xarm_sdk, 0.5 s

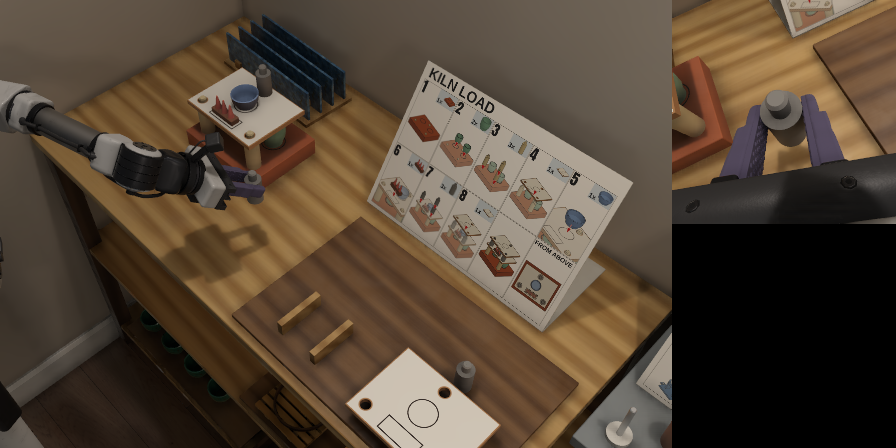R 663 -219 150, 66 -46 -59, -57 -82 1, 29. Base. Camera -99 -782 1154, 57 30 -77, 45 -89 -1
arm.set_servo_cartesian([663.1, -218.9, 149.6, 179.0, -53.7, -33.8])
arm.set_gripper_position(224)
base.move(0.0, 0.0, 0.0)

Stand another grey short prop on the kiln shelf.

arm.set_servo_cartesian([732.3, -110.5, 170.7, 179.4, -53.7, -22.2])
arm.set_gripper_position(179)
